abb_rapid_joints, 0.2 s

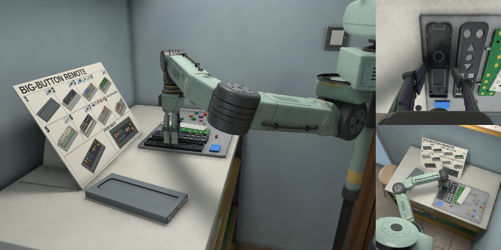R joints -47 101 80 104 -103 -98 -57, 703 -50 47, 0 1 -100, -3 -100 -1, 61. Torso joints 597. Camera 444 846 419, 22 -92 -34, -97 -23 0
MoveAbsJ [-47.3,100.9,79.5,104.2,-103.3,-97.7,-57.1], vmax, fine, tool0;
g_MoveTo 61.4;
Set_torso [597.2];

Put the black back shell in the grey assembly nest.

MoveAbsJ [-47.2,100.7,79.7,104.2,-103.1,-97.5,-57.1], vmax, fine, tool0;
